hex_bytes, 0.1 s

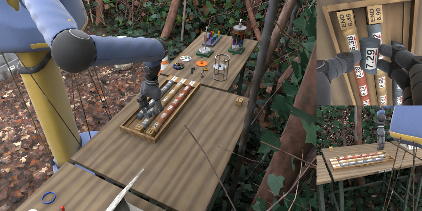R -70 839 1052, -8 99 7, -75 -11 65, 27, tips 0 -25 176, 15 25 178, -15 25 178. Base. Camera 953, -2 61 79, 100 4 0

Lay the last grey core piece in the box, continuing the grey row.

86A8F085E80E7FF774EB0800800800800800800800800800800800800
